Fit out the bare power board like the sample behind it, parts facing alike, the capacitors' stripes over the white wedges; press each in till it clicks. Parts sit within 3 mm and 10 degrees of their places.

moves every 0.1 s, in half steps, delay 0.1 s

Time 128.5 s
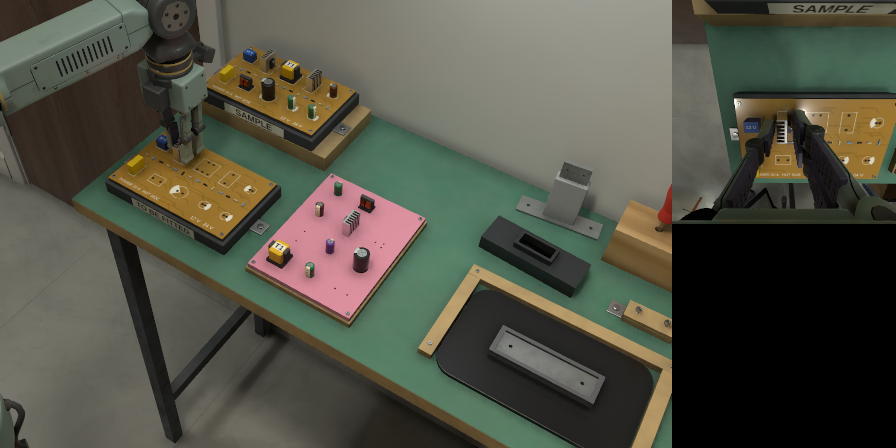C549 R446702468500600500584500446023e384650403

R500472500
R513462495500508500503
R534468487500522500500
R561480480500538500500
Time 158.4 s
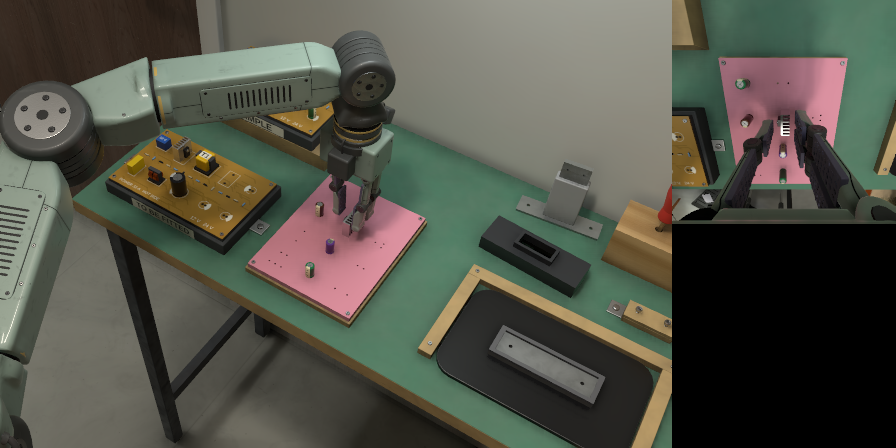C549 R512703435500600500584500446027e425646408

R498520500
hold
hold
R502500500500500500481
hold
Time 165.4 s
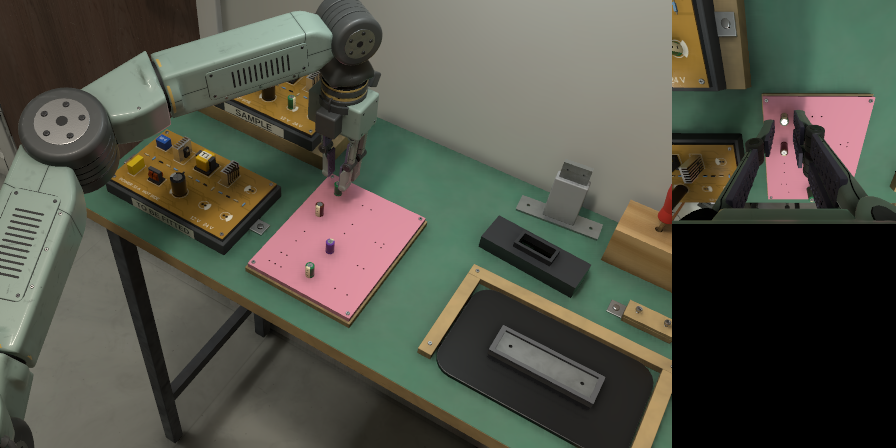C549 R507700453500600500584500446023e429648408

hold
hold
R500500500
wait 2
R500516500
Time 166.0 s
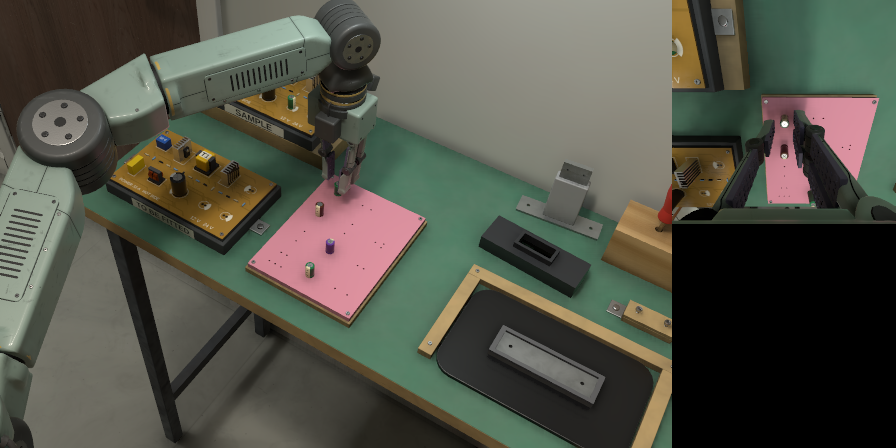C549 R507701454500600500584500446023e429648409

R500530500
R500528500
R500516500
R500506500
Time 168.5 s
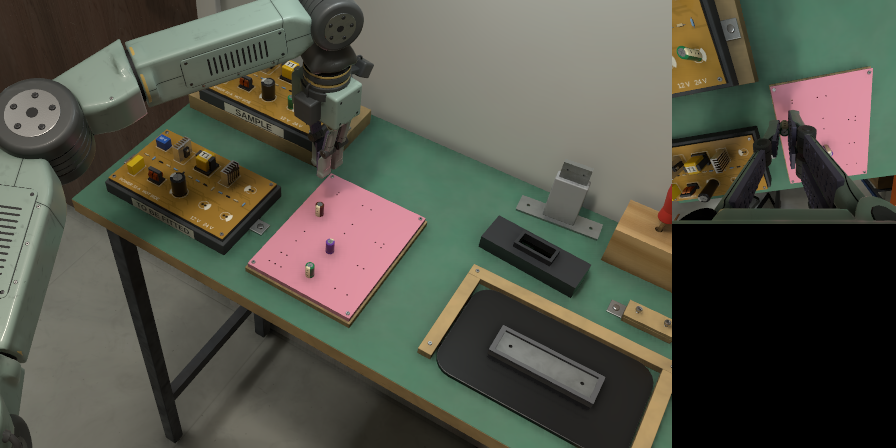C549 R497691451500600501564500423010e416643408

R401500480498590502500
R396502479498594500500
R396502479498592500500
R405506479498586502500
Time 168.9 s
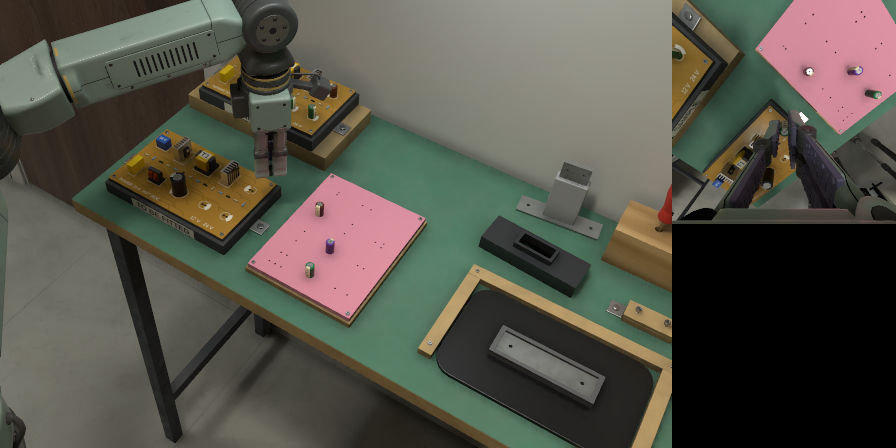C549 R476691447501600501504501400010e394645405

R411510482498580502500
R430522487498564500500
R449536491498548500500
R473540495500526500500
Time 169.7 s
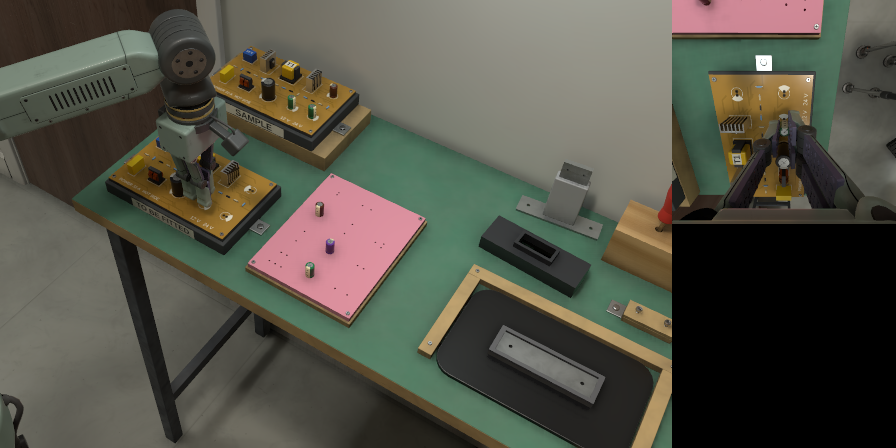C549 R457701443500600500446501416010e378654401

hold
hold
R500502500500496500500
R500504500500492500500
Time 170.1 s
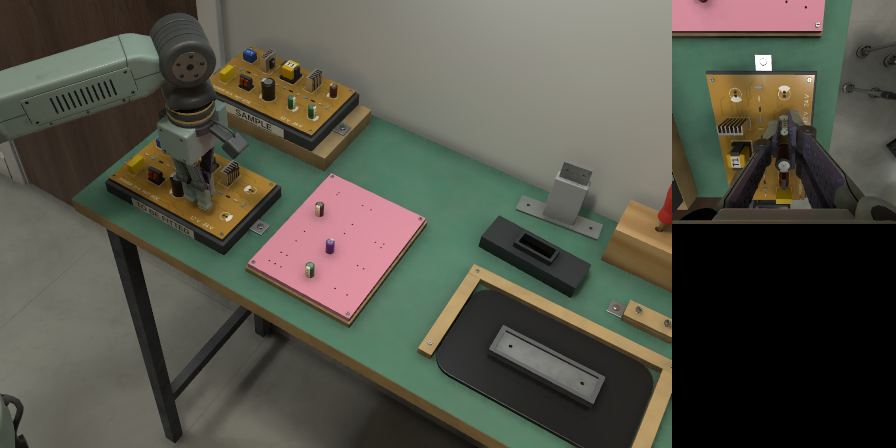C549 R457702443500600500447501415010e378654401

R500508500
R500512500
R498510500
hold
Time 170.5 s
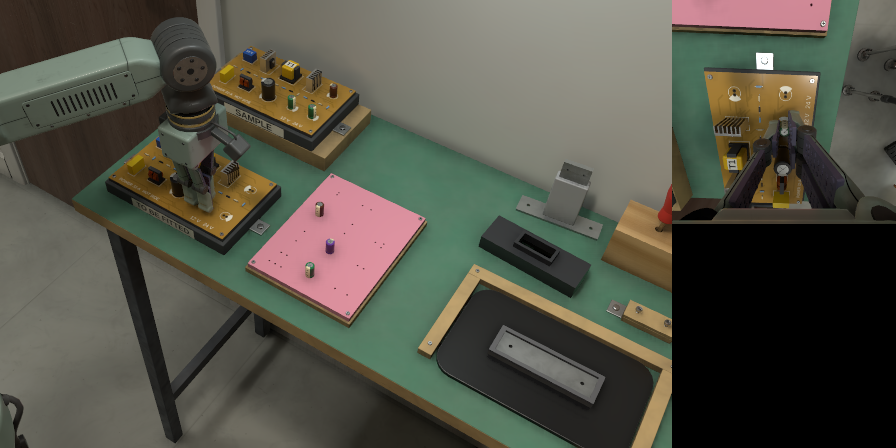C549 R457703443501600501449501414010e377654401

R500504500
hold
R500506500
R500512500
R500520500
R500522500
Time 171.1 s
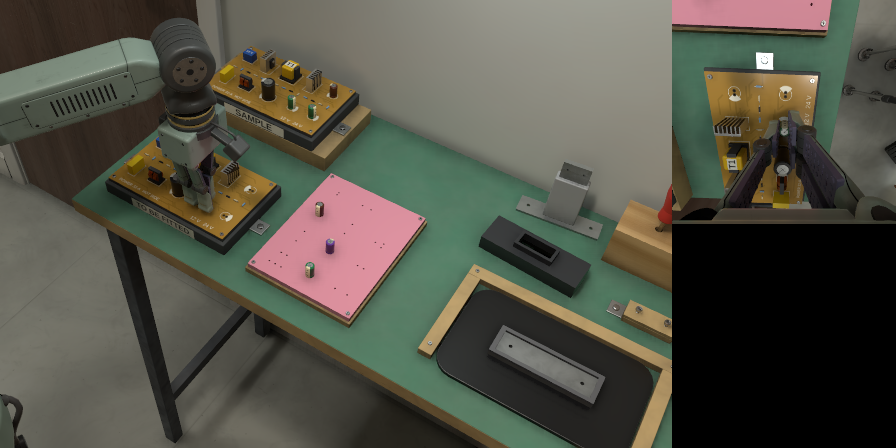C549 R457703443501600501449501414010e377655401

hold
R500510500
R500500500
R500496500
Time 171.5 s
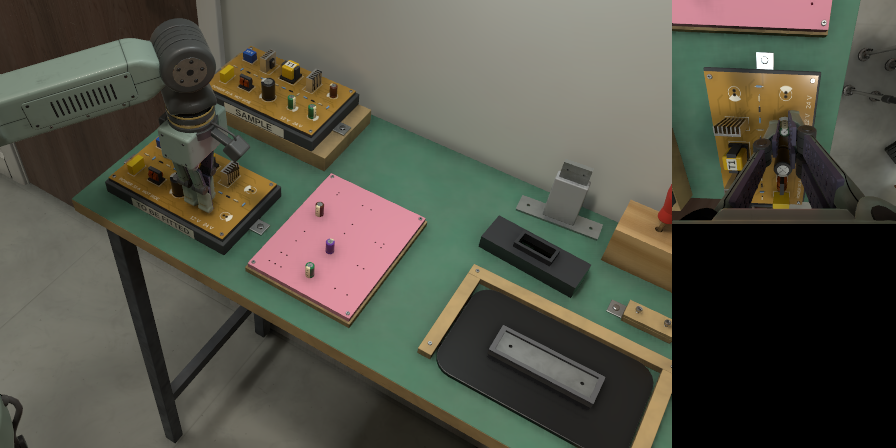C549 R457703443500600500449500414010e378654401

hold
hold
R500496500500500500510
R500496500500500500509
hold
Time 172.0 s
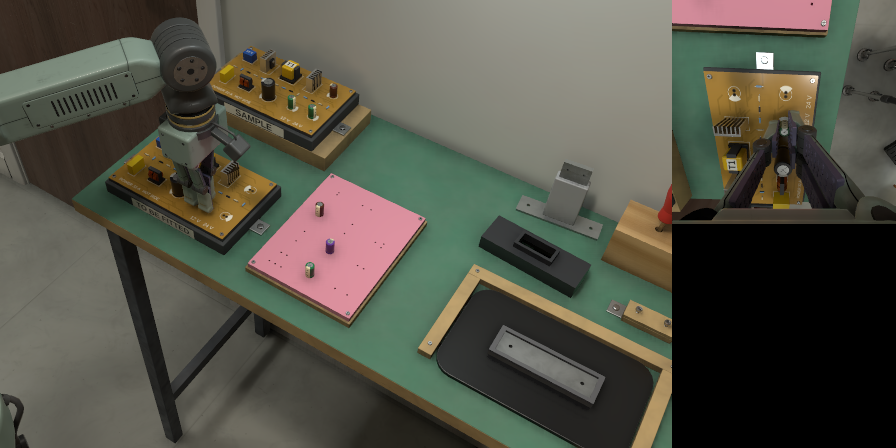C549 R457703443501600500449500414015e378654401

hold
hold
hold
R500488498
R500462500
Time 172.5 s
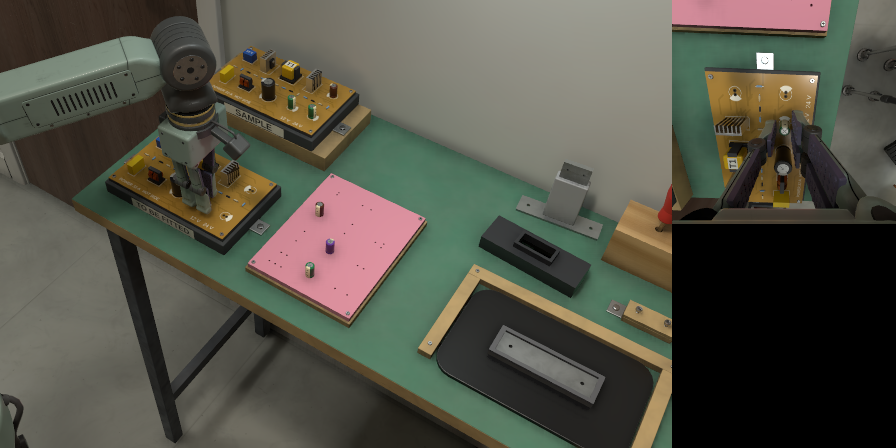C549 R457702443500600500449500414019e378654401

R510450500500500500503
R530462498
R557480499
R579488499500502502500
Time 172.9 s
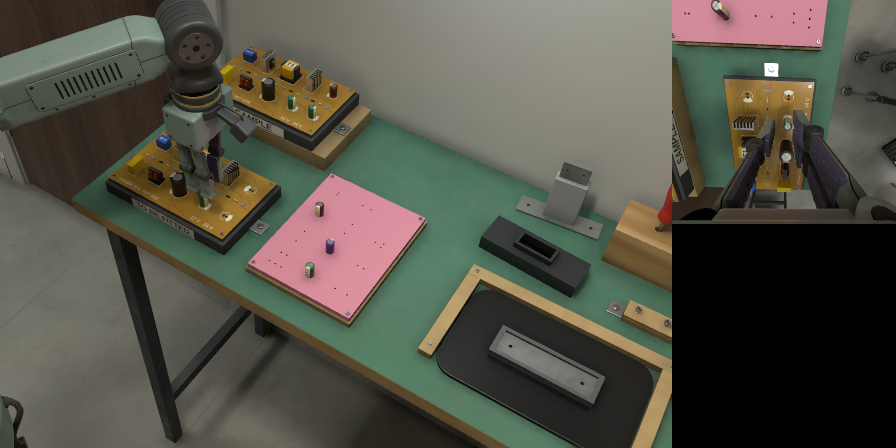C549 R463694443500600500449500414022e384649403

R597492498
R608498498500504500500
R608502498
R603506497
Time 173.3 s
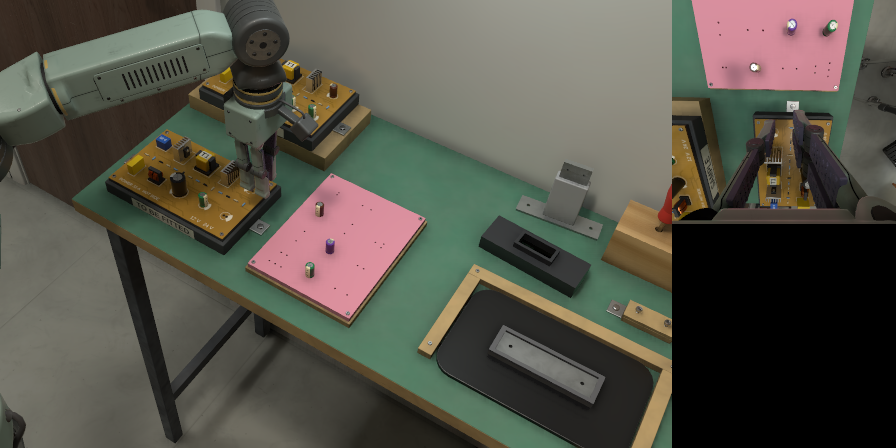C549 R485693443500600499447499415022e403648408

R587516498502502500500
R567532500
R543536500
R520530500
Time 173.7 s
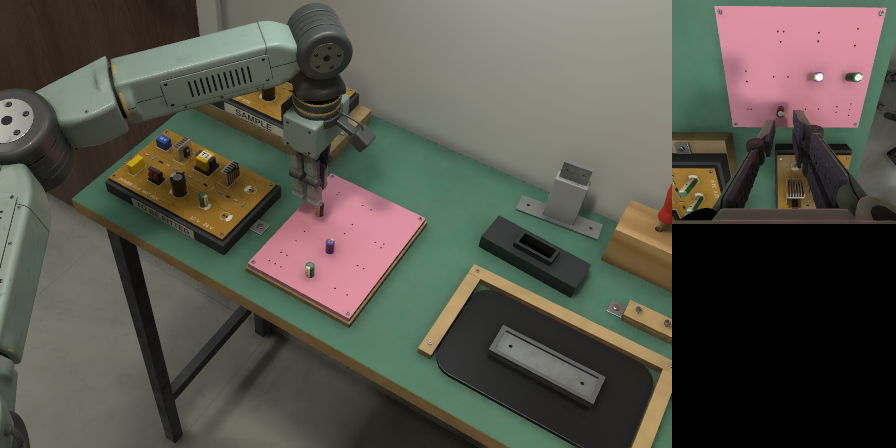C549 R500698442499600500447499416022e417650410

R504516501
R498508500
R498504500
hold
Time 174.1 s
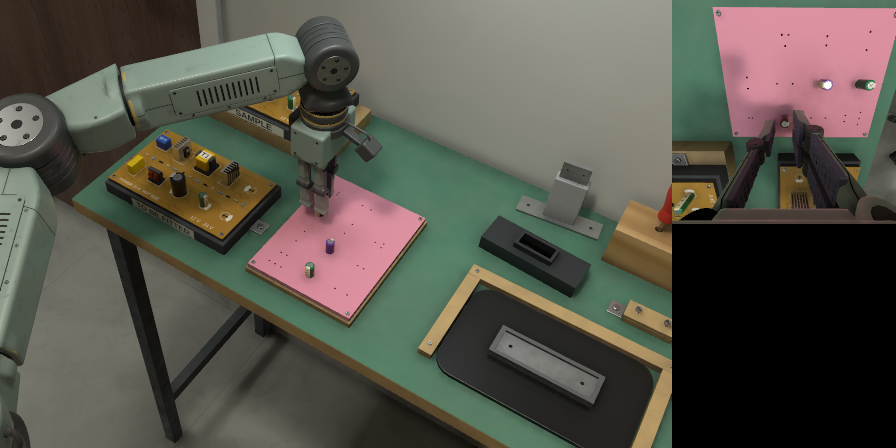C549 R500701443500600500447500415022e417652410

hold
hold
R500516500
R500530500
R500528500
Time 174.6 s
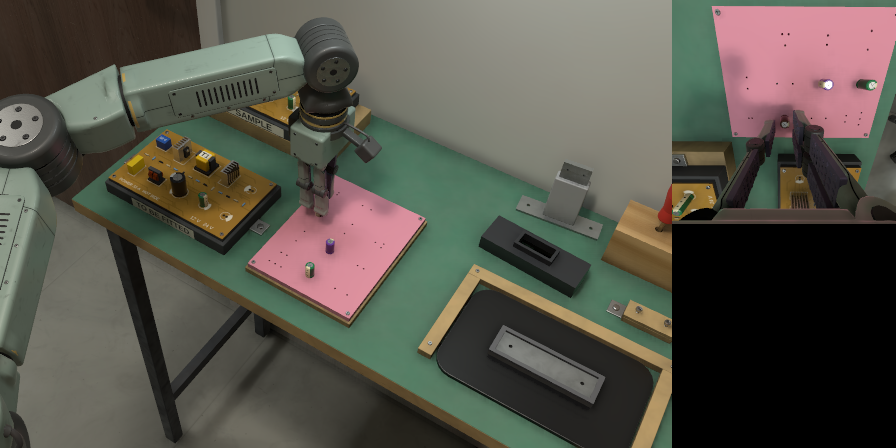C549 R500703443500600500447500415022e417653411

R500516500
hold
hold
R500500500500500500478
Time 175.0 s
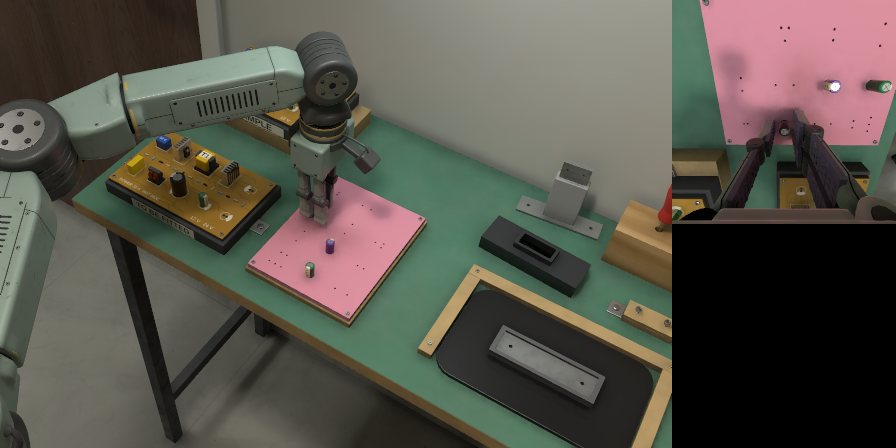C549 R500706443500600500446500416022e416654411

hold
hold
hold
hold
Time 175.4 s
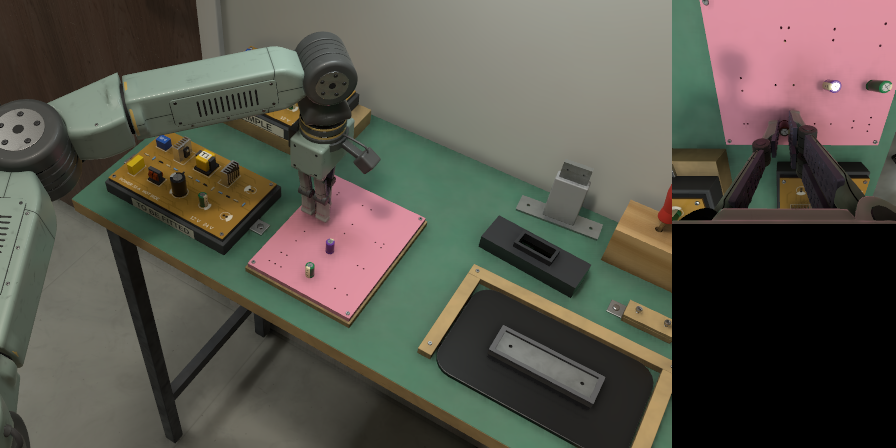C549 R500706442500600500446500416011e416654411

hold
hold
hold
hold
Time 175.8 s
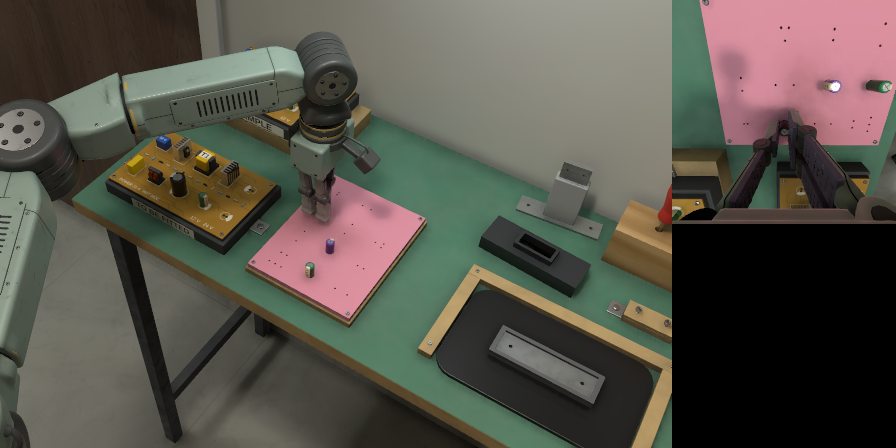C549 R500706442500600500446500416010e416654411

hold
R500482500
R498464500500504500500
R491440504500518500500
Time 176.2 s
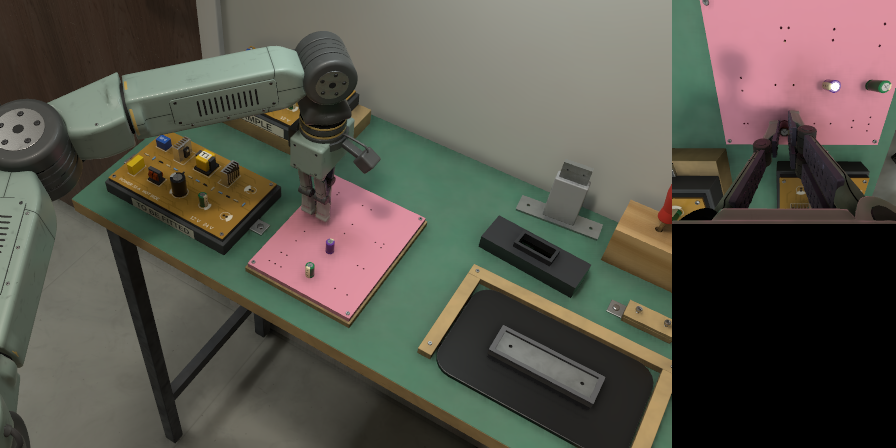C549 R500704443500600500446500416010e417652410

R481432506500534500500
R467450510500554500500
R458476514500572500500
R450494517498584500500
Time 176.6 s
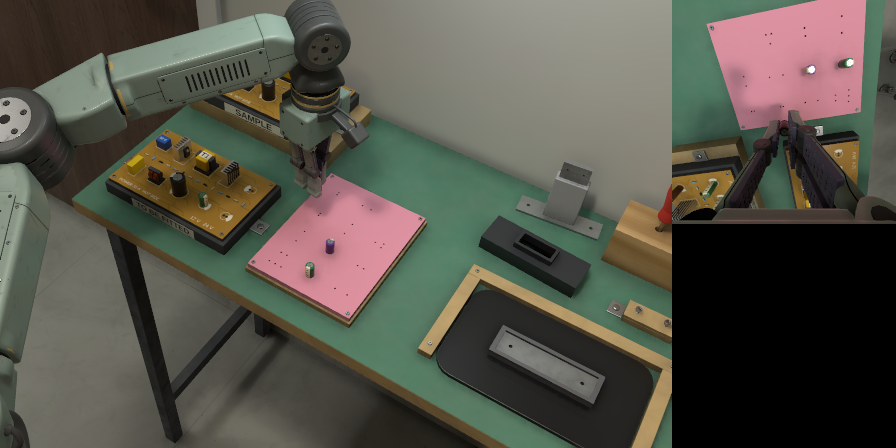C549 R495692444500600501423500436010e412649409

R448500516498590500500
R446500516500594500500
R448500518500592500500e458492492
R450504517500586502500
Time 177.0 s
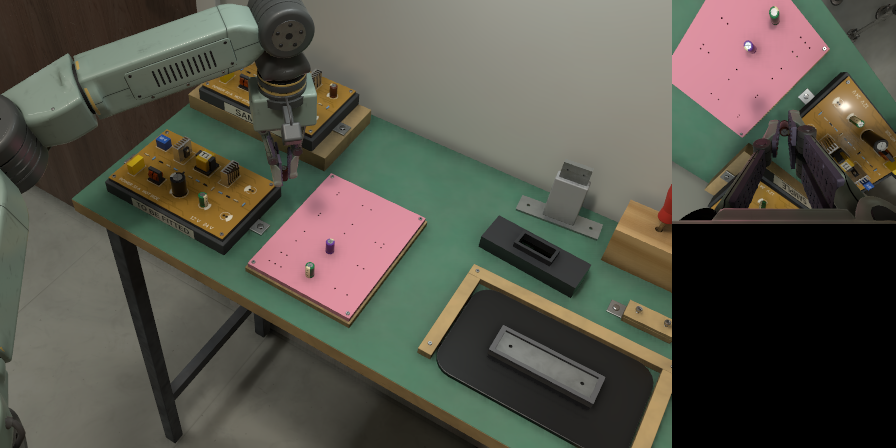C549 R484692448501600500400501496010e403650409

R454510515500580502500
R463522511500564500500
R473532509500548500500
R487534505500526502500
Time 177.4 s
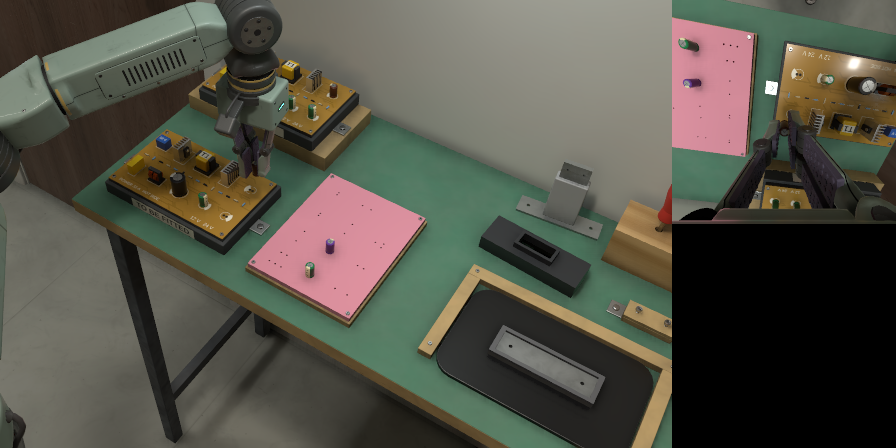C549 R475695450500600500412500547010e397653408

R496530501
R500522500
R500514500500500498500
hold
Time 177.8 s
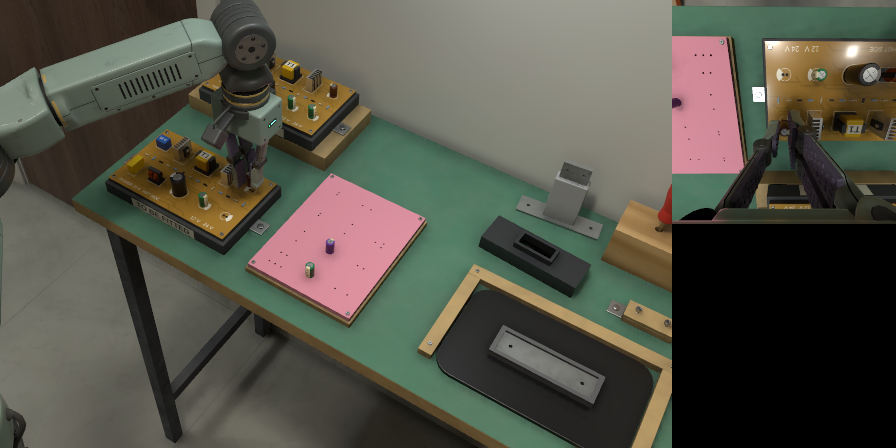C549 R474701451499600500416499554010e396656408

hold
hold
R498502500500496500500
R498504500500494500500
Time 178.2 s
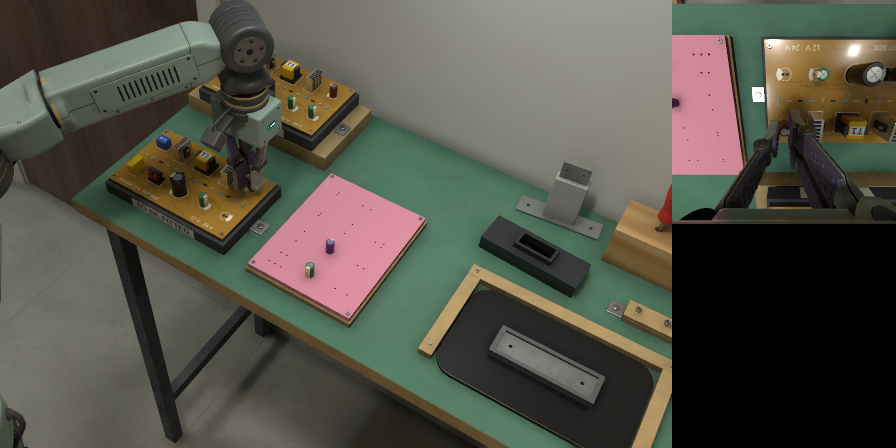C549 R474701451500600500415500553010e396656408

R500510500
R500512500
R500510500
hold
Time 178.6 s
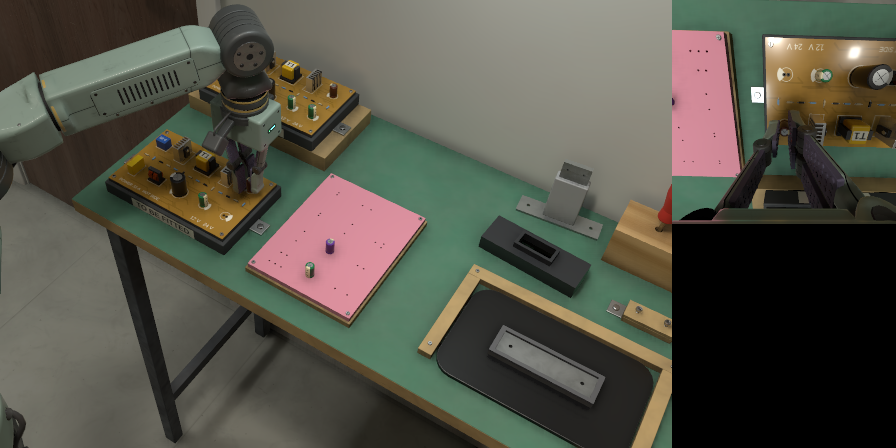C549 R474703451500600500414500552010e395657409

hold
R500514500
R500522500
R500522500
hold
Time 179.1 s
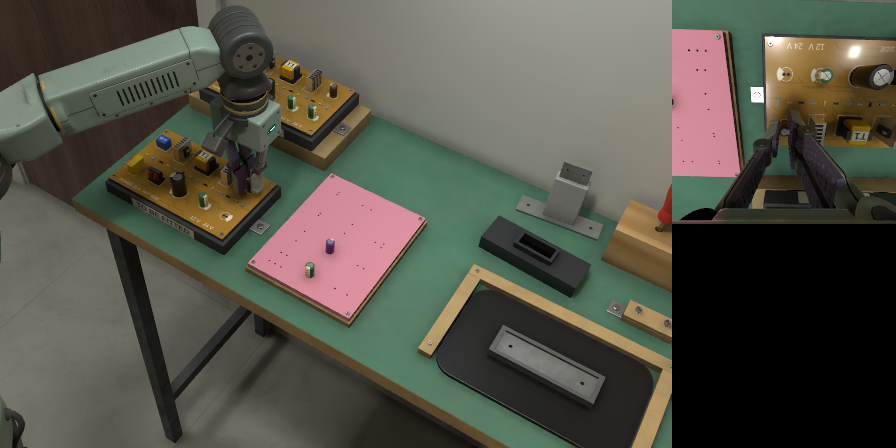C549 R474703451501600501414500551010e395657409

R500510500
R500500500
R500496500
hold
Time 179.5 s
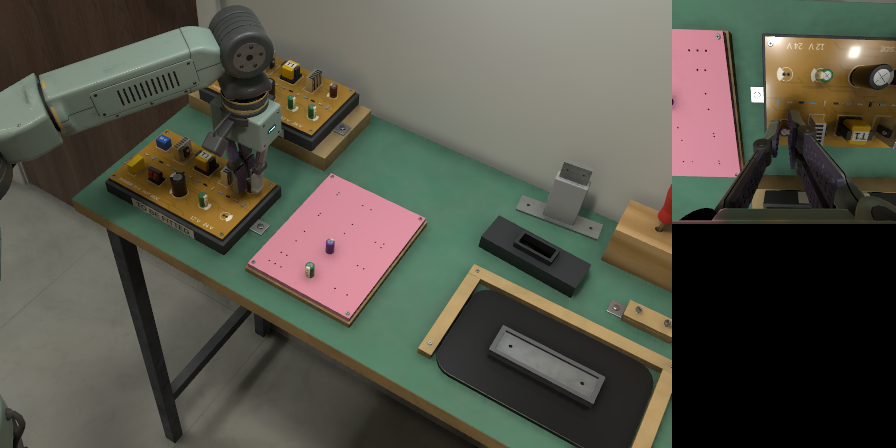C549 R474703451500600500414500551010e395657409

hold
R500496500500500500510
R500496500500500500509
hold
hold
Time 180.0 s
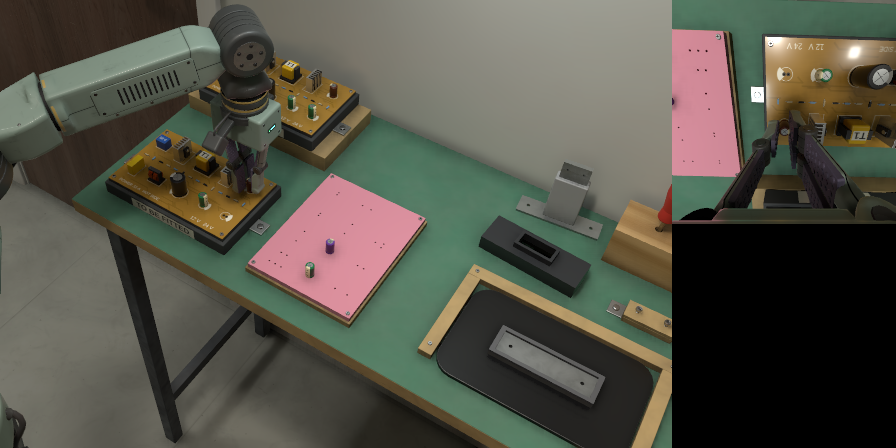C549 R474703451500600500414500551018e395657408

hold
hold
R500490498
R500468500
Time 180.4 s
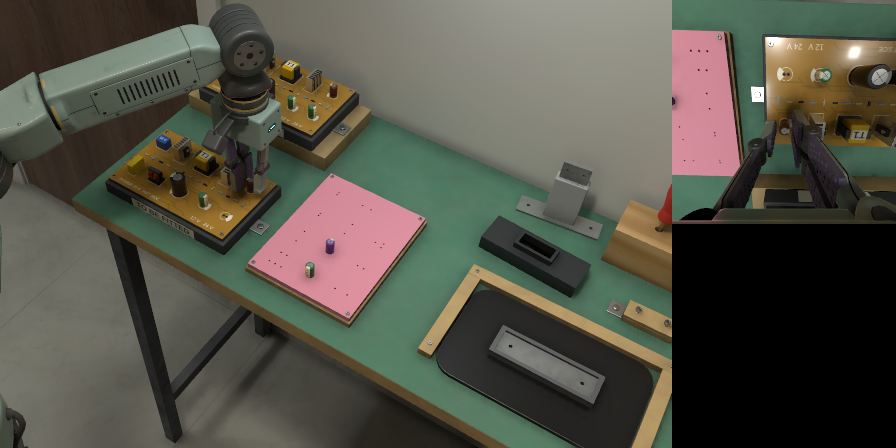C549 R474702451500600500414500552019e396656408

R504458491500500500503
R517466472
R531480449
R542488431
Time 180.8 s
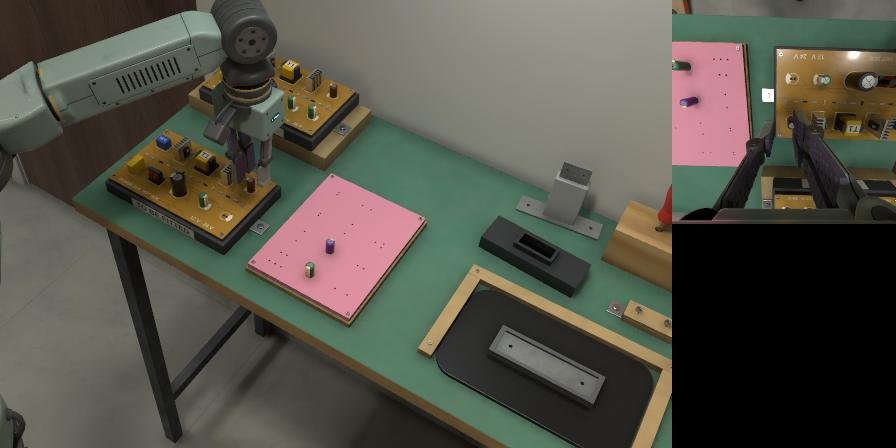C549 R477695445500600500414500551022e397652408

R551492415500502500500
R556496408
R558502408498502500500
R556506410498502500500
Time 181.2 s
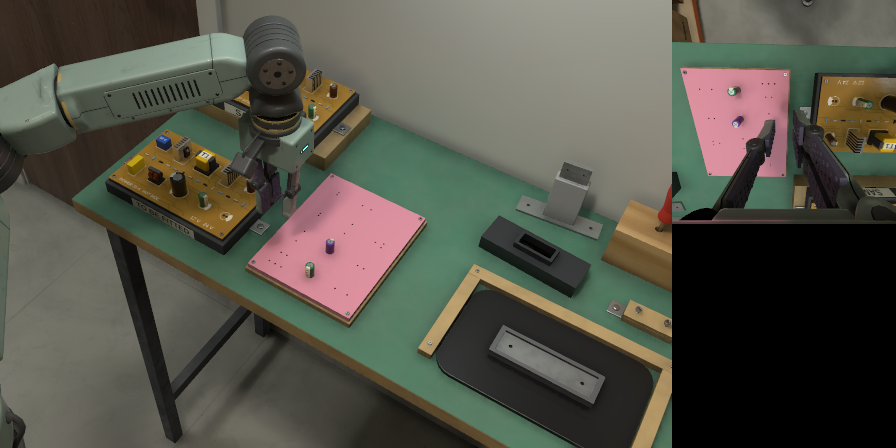C549 R489694427500600501415500553022e402650409

R547514424500502500500
R538526440
R524530463
R509524484
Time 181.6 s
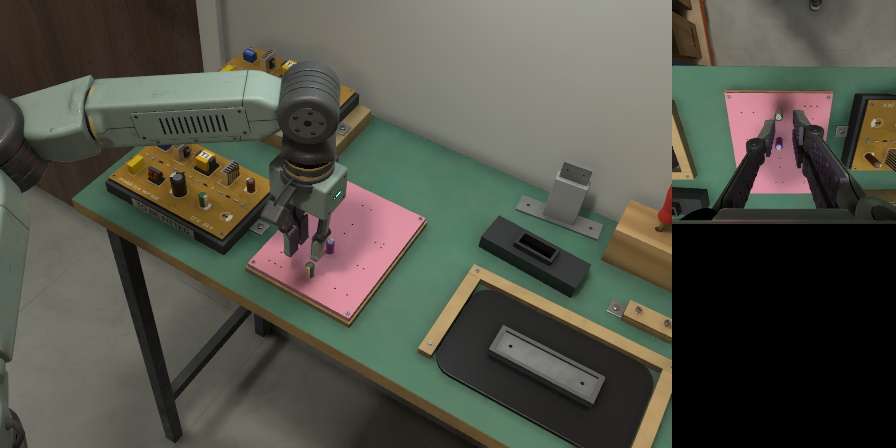C549 R497699414500600501415499553022e408651410

R502516498
hold
R500504500
R500502500
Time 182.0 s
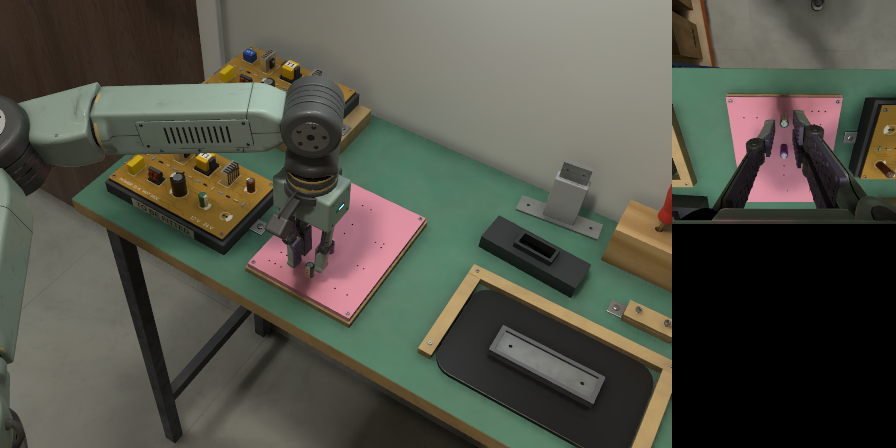C549 R497701413500600501415500553022e408652410

hold
hold
R500516500
R500530500
R500530500
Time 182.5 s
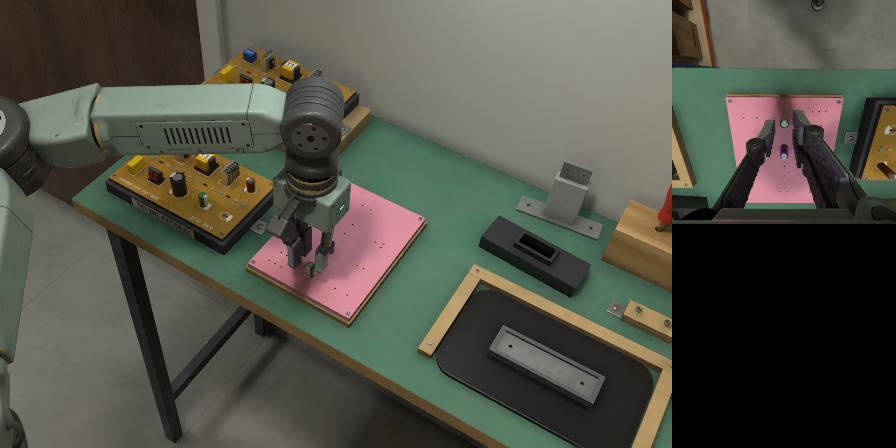C549 R497703413500600501415500553022e408654410

R500516500
hold
hold
R500500500500502500478
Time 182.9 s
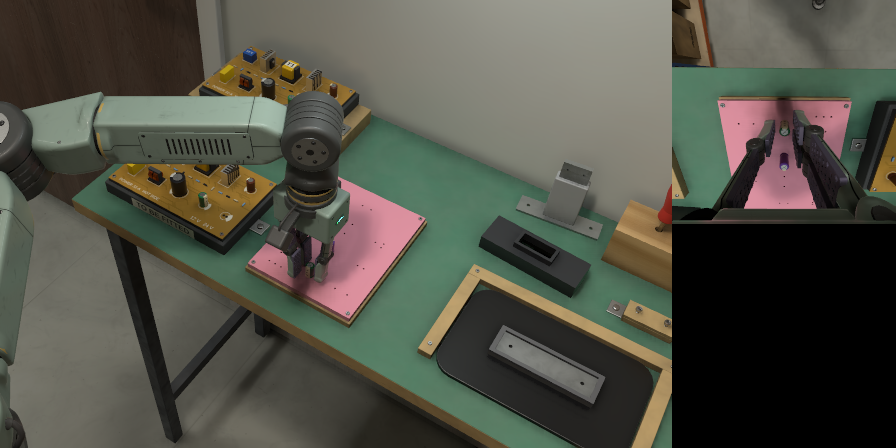C549 R497706413500600501415500553022e408655410

hold
hold
hold
hold
